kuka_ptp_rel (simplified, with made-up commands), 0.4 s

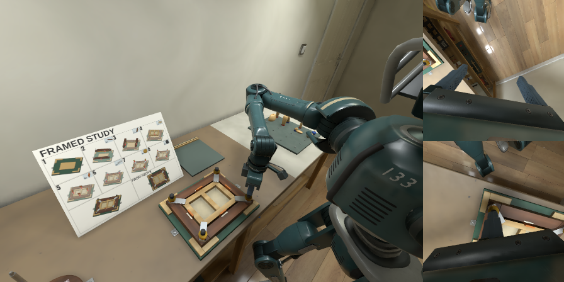R joints 88 52 -102 138 -101 82 -74, 291 -167 888, 0 0 -100, 33 94 0, 0. L joints -19 123 28 124 120 -78 44, 347 290 1056, 0 0 -100, 0 100 0, 110. Torso joints 379. Base. Camera 482 296 1432, -6 -82 -57, -100 3 6

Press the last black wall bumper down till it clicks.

R: PTP_REL {A1 1.77, A2 0.20, A3 1.55, A4 0.75, A5 2.88, A6 1.54, A7 -0.02}
R: GRIP(22.0)
L: PTP_REL {A1 0.51, A2 -0.33, A3 -0.11, A4 0.30, A5 -0.04, A6 -0.25, A7 0.10}
